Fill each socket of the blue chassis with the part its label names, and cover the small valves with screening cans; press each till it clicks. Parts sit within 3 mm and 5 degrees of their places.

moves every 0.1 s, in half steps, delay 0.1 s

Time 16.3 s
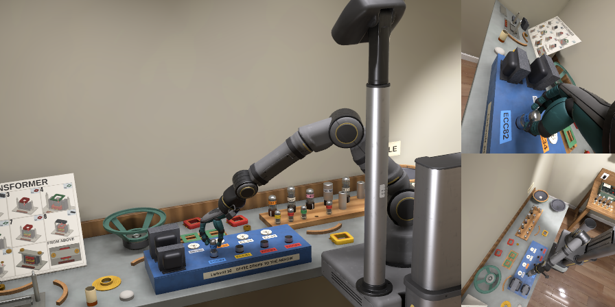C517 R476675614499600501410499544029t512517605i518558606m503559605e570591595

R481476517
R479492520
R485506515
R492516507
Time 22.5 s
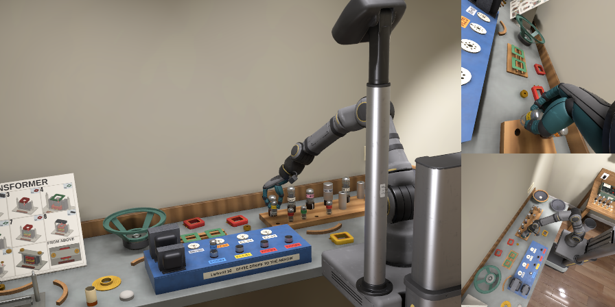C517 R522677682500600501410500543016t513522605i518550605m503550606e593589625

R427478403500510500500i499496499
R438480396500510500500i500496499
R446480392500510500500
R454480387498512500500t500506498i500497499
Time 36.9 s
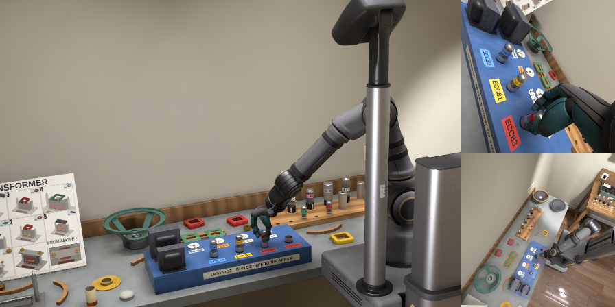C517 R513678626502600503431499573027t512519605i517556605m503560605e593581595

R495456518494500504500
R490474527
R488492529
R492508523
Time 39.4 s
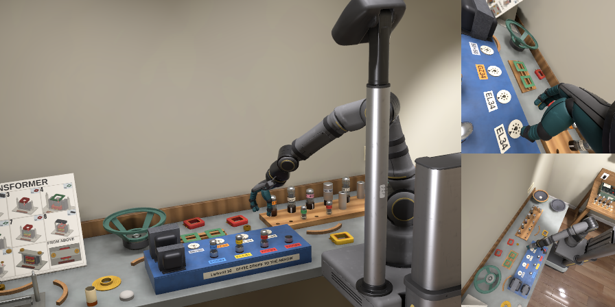C517 R516670655500600500431500573044t513511604i518567605m503568605e592582601

R578506607
R589508598
R601508587
R608508578
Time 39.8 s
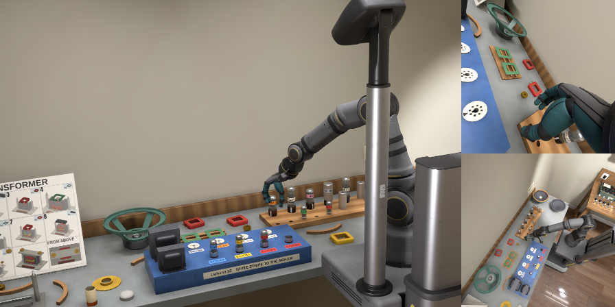C517 R530671674499600500431500573044t513511604i518567605m503568605e594582608

R612506574
R612506572
R611508570
R613508570
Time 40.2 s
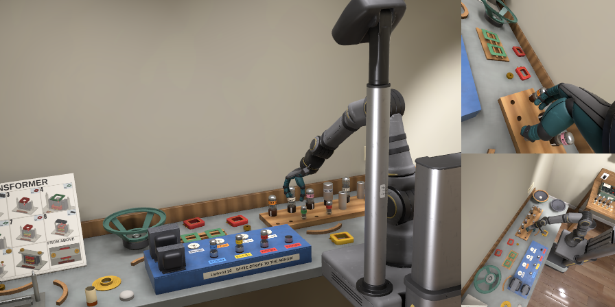C517 R549672687499600500431500573044t513511604i518567605m503568605e600583612

R613510570
R611512568
R595520559
R574528547
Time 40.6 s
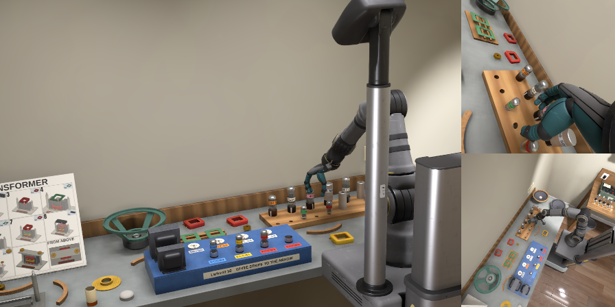C517 R569674699499600500431499573044t513511604i518567605m503568605e603585619

R544530527
R521530513
R506522504
R500514500
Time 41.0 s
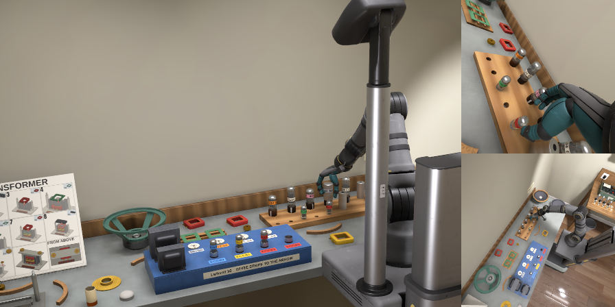C517 R576679704499600500431499572044t513511604i518567605m503568605e605587624

R500506500
R500502500500502500500
hold
hold
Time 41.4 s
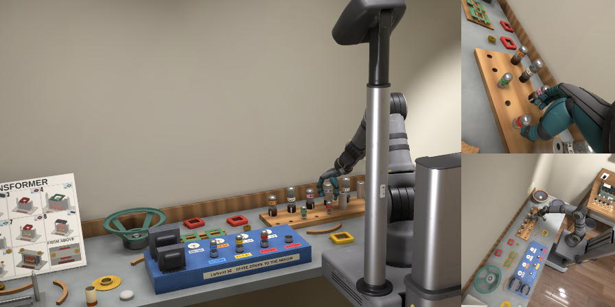C517 R576681704499600500431500573044t513511604i518567605m503568605e605587624

hold
R502520500500500498500t499505500i500495500m500495500
R502540500
R502552500i500495500m500495500
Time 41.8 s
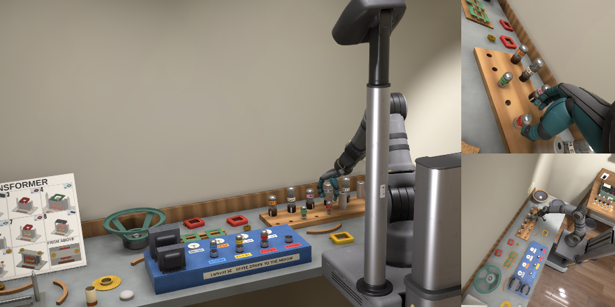C517 R576684704500600500432500573038t513514604i517564605m503564605e605588626

R500546502t500504500i500495500m500495500
R500528500t500504500i500495500m500495500
R500514500t500504500i500495500m500495500
R500502500t500504500i500495500m500495500
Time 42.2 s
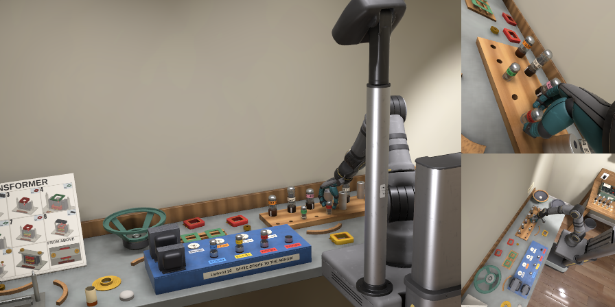C517 R576690704500600500432500573028t513518604i517558605m503559605e606590629

Rt500504500i500495500m500495500
Rt500504500i500495500m500495500
Rt500505500i500495500m500494500
Rt500505500i500495500m500494500
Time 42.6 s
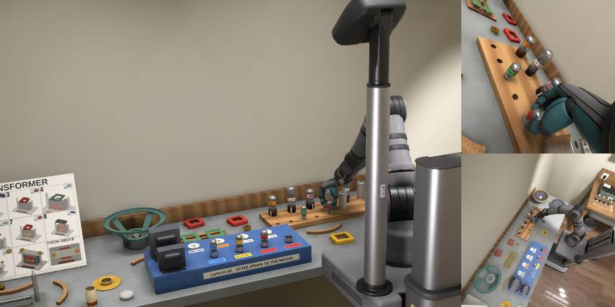C517 R576690704500600500432500573019t513522605i517553605m503553606e606590630

R500496500t500500499i500495500m500496500
R500478500t500504499i500498499m500499499
R498454500t501509498i500497498m500498498
R486424495500504500500t501511497i500497498
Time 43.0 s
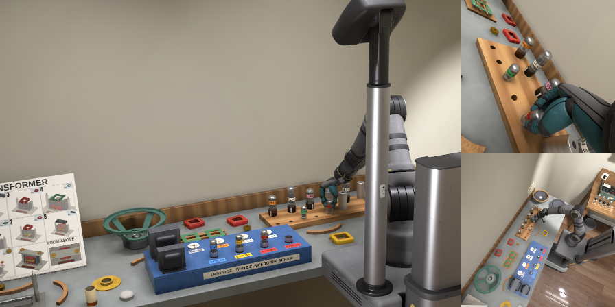C517 R576686704500600500432500573015t513523605i518550605m503551606e606589628

R469408490500508500500t500509498m500497499
R440416478500512500500t500506499
R418436470500514500500t500505499
R398464455498516500500
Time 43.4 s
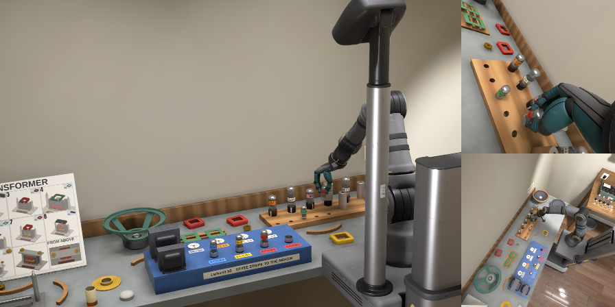C517 R567672701500600500436500577015t513524604i518551605m503551606e602584617

R394482444500516500500
R400492425500518500500t500507498
R413494408500520500500t500508498i500495499
R428492393500520502500m501496498
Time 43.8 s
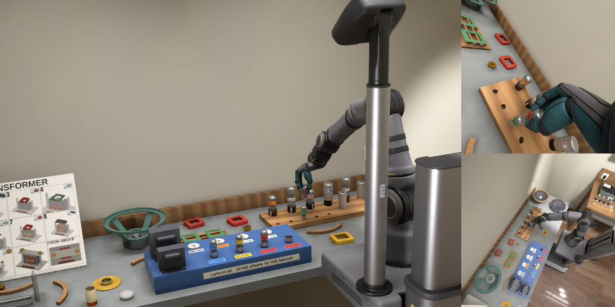C517 R550670688501600500445501583015t513524604i518551605m503551606e598582609

R441492384498520502500
R455494377498518502500
R465494376498520500500
R469494376500520500500
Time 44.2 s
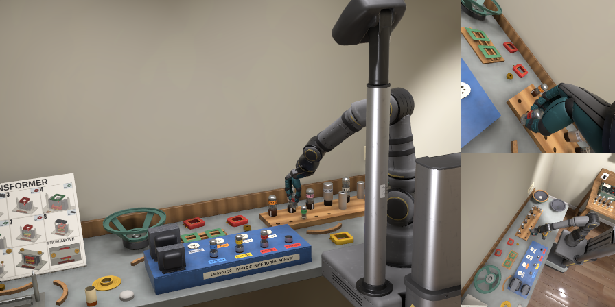C517 R541669667500600499455501589014t513524604i518550605m504551605e603580599

R471494376500520500500
R473496376500518500500
R473498380500516500500
R478508395500512500500
